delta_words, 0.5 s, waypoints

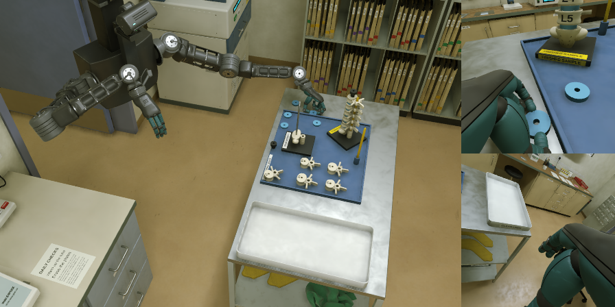R -319 1249 1349, 4 100 0, 61 -3 -79, 96, tips 15 -12 123, 21 106 124, 4 106 125, -13 107 122. L 387 1604 1792, -13 88 -45, -96 -1 27, 20, tips 17 -22 107, 17 -70 107, 6 -44 66, -10 -41 58. Base. Camera 1604, -1 72 69, 100 2 0

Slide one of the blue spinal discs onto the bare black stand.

L left 12 up 72 near 19 ccw 1 close 15t500492498i501508497m500499496r500499498 B500500500
